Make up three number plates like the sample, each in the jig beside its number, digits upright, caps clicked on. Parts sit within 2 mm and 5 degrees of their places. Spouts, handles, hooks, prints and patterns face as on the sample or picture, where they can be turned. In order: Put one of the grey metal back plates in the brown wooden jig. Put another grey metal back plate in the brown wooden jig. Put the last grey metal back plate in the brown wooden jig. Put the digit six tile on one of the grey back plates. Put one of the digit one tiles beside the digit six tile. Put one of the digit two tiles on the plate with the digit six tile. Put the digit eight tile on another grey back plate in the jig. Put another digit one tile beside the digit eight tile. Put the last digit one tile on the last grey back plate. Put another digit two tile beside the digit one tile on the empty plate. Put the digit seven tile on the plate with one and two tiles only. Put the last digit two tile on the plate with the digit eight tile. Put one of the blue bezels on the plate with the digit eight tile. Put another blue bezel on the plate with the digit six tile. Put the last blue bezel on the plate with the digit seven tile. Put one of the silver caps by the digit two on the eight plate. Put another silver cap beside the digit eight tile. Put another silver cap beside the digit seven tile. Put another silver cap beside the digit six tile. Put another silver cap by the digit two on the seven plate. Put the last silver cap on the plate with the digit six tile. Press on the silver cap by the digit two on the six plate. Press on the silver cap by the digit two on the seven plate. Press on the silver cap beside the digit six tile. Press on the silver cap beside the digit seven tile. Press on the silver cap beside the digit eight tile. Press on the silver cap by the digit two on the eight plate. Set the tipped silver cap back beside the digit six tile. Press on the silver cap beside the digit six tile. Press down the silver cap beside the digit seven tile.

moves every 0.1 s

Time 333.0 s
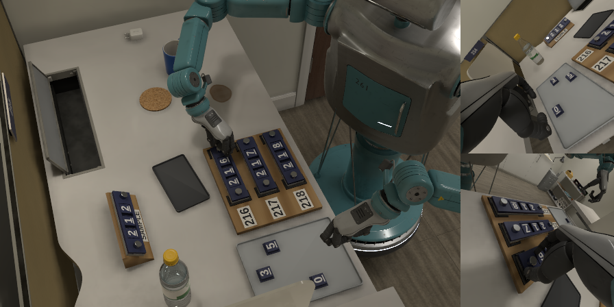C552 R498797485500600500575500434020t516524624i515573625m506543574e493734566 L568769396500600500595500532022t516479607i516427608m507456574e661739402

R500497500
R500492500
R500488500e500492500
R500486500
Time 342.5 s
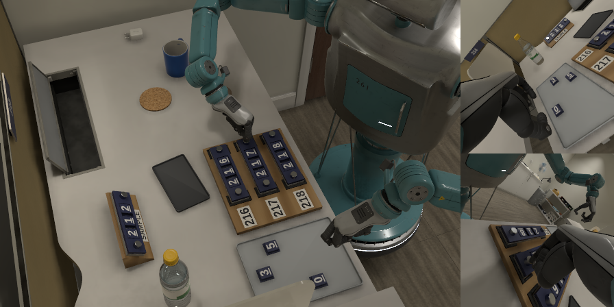C552 R515794492514598487574481435000t521544580i517549625m507544575e496735580 L568769396500600500595500532022t516479607i516427608m507456574e661739402

R500504500
R500500500i500499500
R500497500i500500501
R500493499i500499500
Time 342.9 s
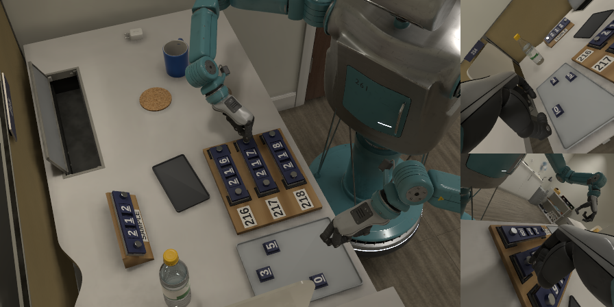C552 R515794492513598489574482435000t521544580i517549625m507544575e496735579 L568769396500600500595500532022t516479607i516427608m507456574e661739402

R500488499i500499500
R500482500
R500474500
R500469500
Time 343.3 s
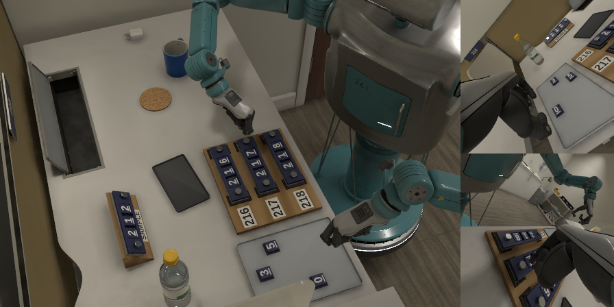C552 R515786492513599489574483435000t521544580i517548624m507544575e496733580 L568768396500600500595500532022t516479607i516427608m507456574e661739402

R501473500
R501481500
R500491500
hold
